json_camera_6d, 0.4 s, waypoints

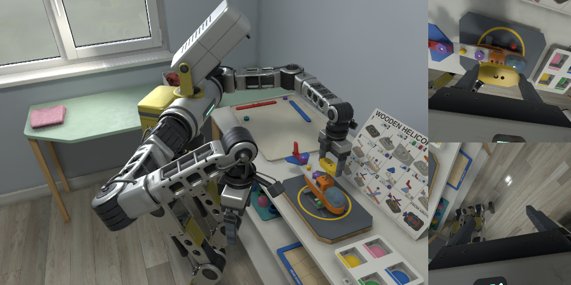R 59 179 758, 4 82 57, -34 54 -77, 110. L 401 80 1131, 5 83 56, 34 51 -79, 81. Base. Camera 917, -4 -82 -57
{"right": {"position": [0.059, 0.179, 0.758], "rotation": [0.940, 0.158, -0.302, -0.338, 0.545, -0.768], "gripper": 0.110}, "left": {"position": [0.401, 0.080, 1.131], "rotation": [0.938, -0.228, 0.260, 0.343, 0.514, -0.786], "gripper": 0.081}, "base": [0.000, 0.000, 0.000]}

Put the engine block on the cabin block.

{"right": {"position": [0.058, 0.179, 0.758], "rotation": [0.940, 0.158, -0.302, -0.338, 0.545, -0.768], "gripper": 0.110}, "left": {"position": [0.402, 0.082, 1.132], "rotation": [0.938, -0.228, 0.261, 0.344, 0.514, -0.786], "gripper": 0.071}, "base": [0.000, 0.000, 0.000]}
